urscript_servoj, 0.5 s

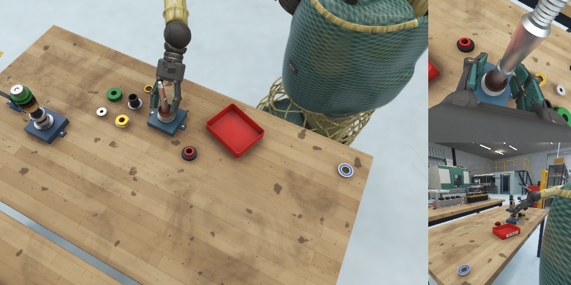R joints 118 46 64 124 71 32 43, 702 3 98, 48 60 -64, 78 -63 0, 57. Torso joints 399. Camera 805 639 966, -20 -44 -87, -92 39 1
servoj([2.0674, 0.7942, 1.1226, 2.1726, 1.2416, 0.5524, 0.7463])
rq_move(125)
set_torso([0.399])

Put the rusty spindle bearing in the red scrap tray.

servoj([2.0411, 0.8071, 1.1299, 2.1856, 1.1689, 0.5421, 0.7897])
rq_move(126)
